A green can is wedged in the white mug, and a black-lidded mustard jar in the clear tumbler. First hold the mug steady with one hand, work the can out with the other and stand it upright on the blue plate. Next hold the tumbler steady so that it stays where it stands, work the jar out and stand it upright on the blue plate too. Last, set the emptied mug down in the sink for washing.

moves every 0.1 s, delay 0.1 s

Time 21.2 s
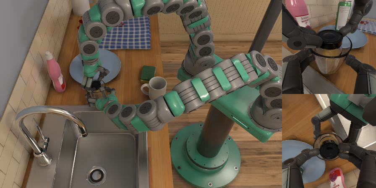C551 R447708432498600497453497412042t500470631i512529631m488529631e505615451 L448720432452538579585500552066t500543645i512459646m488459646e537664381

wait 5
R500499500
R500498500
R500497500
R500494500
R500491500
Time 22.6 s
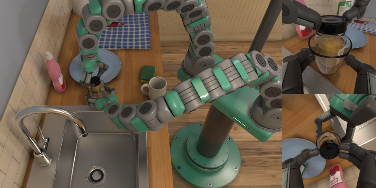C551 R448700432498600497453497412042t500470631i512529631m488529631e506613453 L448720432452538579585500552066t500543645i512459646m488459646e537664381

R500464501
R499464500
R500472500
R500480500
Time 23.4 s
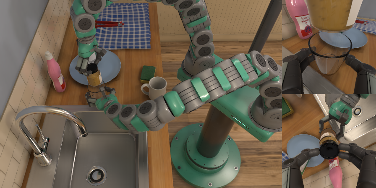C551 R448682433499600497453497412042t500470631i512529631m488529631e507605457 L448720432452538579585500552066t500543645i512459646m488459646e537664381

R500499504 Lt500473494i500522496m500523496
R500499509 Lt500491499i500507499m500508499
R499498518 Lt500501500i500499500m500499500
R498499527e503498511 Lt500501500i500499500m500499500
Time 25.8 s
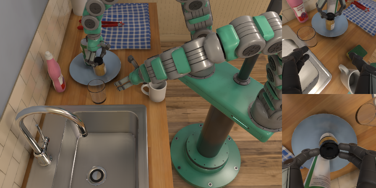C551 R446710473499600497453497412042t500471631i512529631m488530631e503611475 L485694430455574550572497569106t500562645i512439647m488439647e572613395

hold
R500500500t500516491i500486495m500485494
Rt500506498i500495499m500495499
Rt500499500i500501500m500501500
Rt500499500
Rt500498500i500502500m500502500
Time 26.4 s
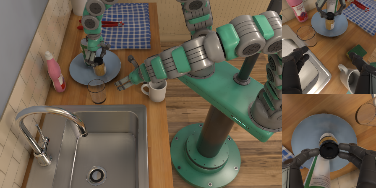C551 R446710473498600497453497412043t500469631i512529631m488530631e503611475 L485694430456574550573497569106t500562645i512439647m488439647e572612396

Rt500498500i500502500m500502501
Rt500496502i500506504m500506505
Rt500491508i500508508m500506508
Rt500491507i500506506m500505506
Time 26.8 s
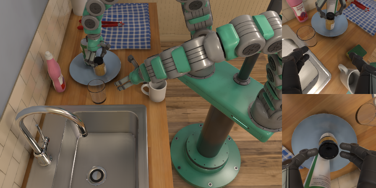C551 R446710473499600497453497412053t500465632i512534634m488535635e503611475 L485694430456574550573497569106t500562645i512439647m488439647e572612396

Rt500496504i500502503
Rt500501500
hold
Rt500502499
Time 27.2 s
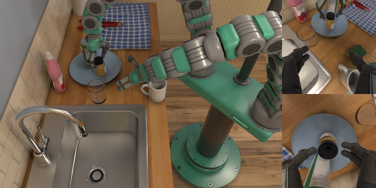C551 R446710473499600497453497412062t500460638i512538639m488539639e503611475 L485694430456574550573497569106t500562645i512439647m488439647e572612396

R500497500
R500493500m500499500
R501484501
R503474501
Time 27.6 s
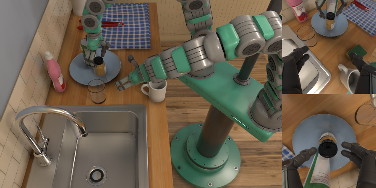C551 R446708473498600497453497412060t500461637i512538639m488538639e503610475 L485694430456574550573497569106t500562645i512439647m488439647e572612396

R510464502
R516458503e523481501 L502500500
R521456507 L507500500498499499500
R521458513 L515501501497498497500
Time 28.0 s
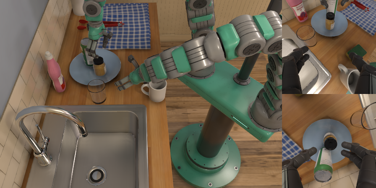C551 R451692474498600497453497412060t500461637i512538639m488538639e510603476 L486694430456575550572497569106t500562645i512439647m488439647e572612396

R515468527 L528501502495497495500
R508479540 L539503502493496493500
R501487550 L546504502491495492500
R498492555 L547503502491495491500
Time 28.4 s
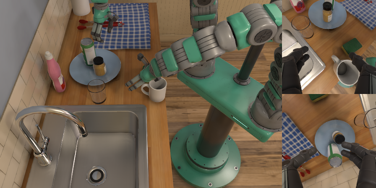C551 R456680486498600497453496412060t500461637i512538639m488538639e519596483 L498695430459581541569498573106t500562645i512439647m488439647e580607402

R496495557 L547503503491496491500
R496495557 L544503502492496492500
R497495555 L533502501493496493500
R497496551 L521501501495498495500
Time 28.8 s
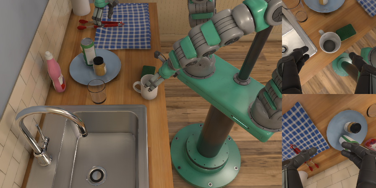C551 R455677510499600496453496412060t500461637i512538639m488538639e517595500 L517696431465589528563500577106t500562645i512439647m488439647e594602417

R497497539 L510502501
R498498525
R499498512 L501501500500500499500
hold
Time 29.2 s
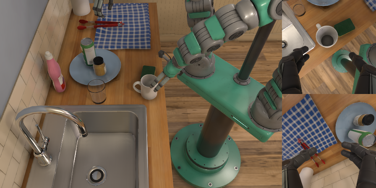C551 R454676525499600497453496412060t500461637i512538639m488538639e515595511 L521697431468591525563501578106t500562645i512439647m488439647e598601422

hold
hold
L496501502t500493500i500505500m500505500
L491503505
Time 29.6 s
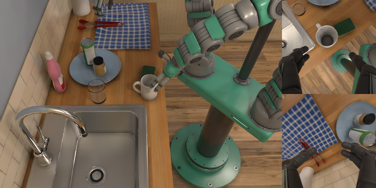C551 R454676525499600497453497412060t500461637i512538639m488538639e515595511 L521697431468591525562501578105t500562645i512439647m488439647e598601422

L483506509i500505500m500505500
L477508513i500505500m500505500
L477513513501500500500i500505500m500505500
L481519511t500499500
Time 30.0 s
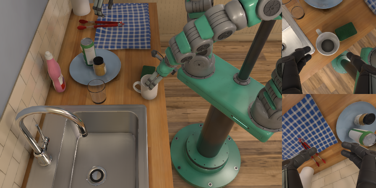C551 R454676525499600497453497412060t500461637i512538639m488538639e515595511 L513699435469592525562500578092t500555645i512446647m488446647e591603424

L487525508t500498500
L491527506t500494501i500506500m500506500
L494524504t500499500i500501500m500501500
L497521503t500499500i500499500m500499500
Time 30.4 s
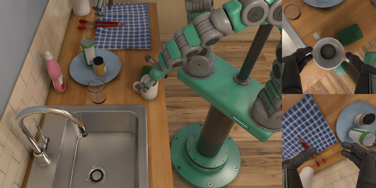C551 R454676525499600497453497412060t500461637i512538639m488538639e515595511 L508710438469591526563499578084t500552646i512451647m488451647e582609425

L498514501t500501500
L500509500
hold
hold
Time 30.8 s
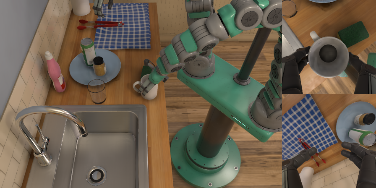C551 R454676525499600497453497412060t500461637i512538639m488538639e515595511 L508715439468591526563500578087t500553646i512449647m488449647e579612424

L500500500
hold
Lt500496500i500503500m500503500
Lt500494500i500505500m500505500
Li500505500m500505500
Li500505500m500505500
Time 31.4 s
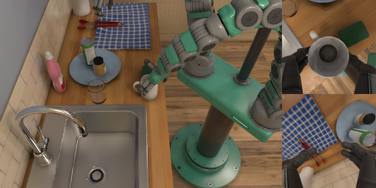C551 R454676525499600497453497412060t500461637i512538639m488538639e515595511 L508715439468591526562500578080t500548646i512452647m488452647e579612424

Li500505500m500505500
Lt500499500i500505500m500505500
Lt500498500i500505500m500499500
Lt500496500m500504500
Lt500482498i500513499m500514499
Lt500469494i500523496m500525496
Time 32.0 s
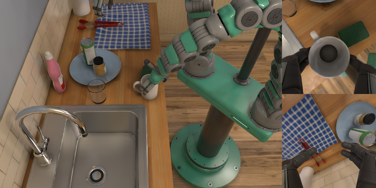C551 R454676525499600497453497412060t500461637i512538639m488538639e515595511 L508715439468591526562500578073t500546646i512457647m488456647e579612424

Lt500465492i500527495m500527495
L500499500t500464491i500529494m500530494
L500497500t500464491i500529494
L500491500
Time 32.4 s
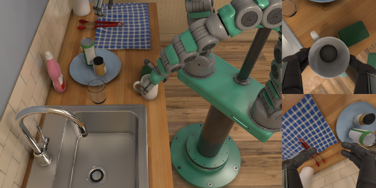C551 R454676525499600497453497412060t500461637i512538639m488538639e515595511 L508715439468591526562500578069t500544645i512458646m488457646e579612424

L500483500
L500473500
L499467499
L499471500
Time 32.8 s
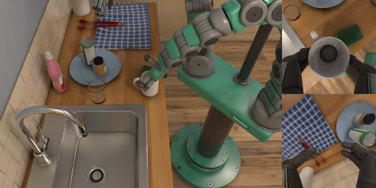C551 R454676525499600497453497412060t500461637i512538639m488538639e515595511 L508707439468591526562500578069t500544645i512458646m488457646e582609425

L500480500
L500490500
hold
hold
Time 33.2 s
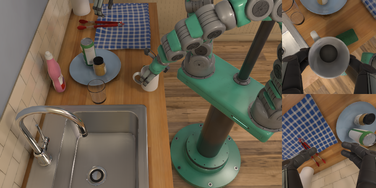C551 R454676525499600497453497412060t500461637i512538639m488538639e515595511 L508700439468591526562500578069t500544645i512458646m488457646e585606426

L496499496500498500500
L491499490500496500500
L483499480500493500500
L475499472500490500500
L468499464500487500500
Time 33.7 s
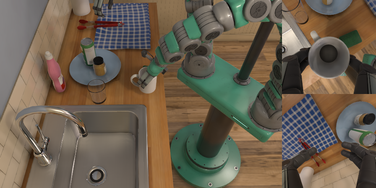C551 R454676525499600497453497412060t500461637i512538639m488538639e515595511 L504700435467591524558499581069t500544645i512458646m488457646e582606425

L464500460500485500500
L462500457499484501500
L461499457499483501500
L461500457500483501500
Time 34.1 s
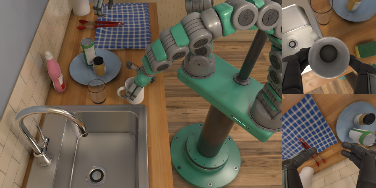C551 R454676525498600497453497412060t500461637i512538639m488538639e515595511 L489700418464592517540499591069t500544645i512458646m488457646e571610419

L462500458500483501500
L462504458500484501500
L463509458499486501500
L464513460499488501500
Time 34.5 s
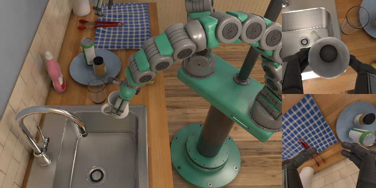C551 R454676525498600497453497412060t500461637i512538639m488538639e515595511 L473701401461592508517499598069t500544645i512458646m488457646e559617410

L466519463500489501500
L473528470500492501500
L480536479499495502500
L489546488499497501500
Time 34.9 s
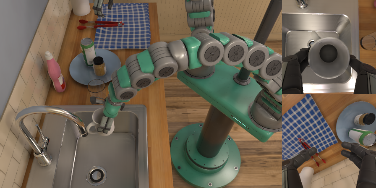C551 R454676525498600497453497412060t500461637i512538639m488538639e515595511 L459709385461592502502499600069t500544645i512458646m488457646e546629398

L496553495
L500557499500499501500
L501557501
L500553501
